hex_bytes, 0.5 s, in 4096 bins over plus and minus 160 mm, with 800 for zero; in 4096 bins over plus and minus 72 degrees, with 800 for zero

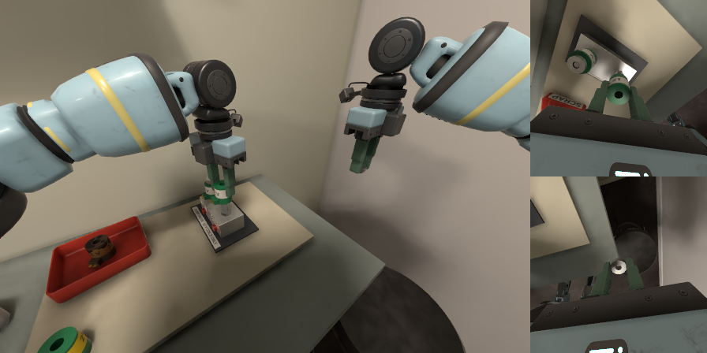R 210 175 349, 0 100 0, 83 0 56, 25. L -96 225 334, -1 100 -1, 83 0 -56, 35. Base. Camera 365, 0 51 86, 100 0 0

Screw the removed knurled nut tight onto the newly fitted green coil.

800800800800800800DCA802801970800800800BBF800800800
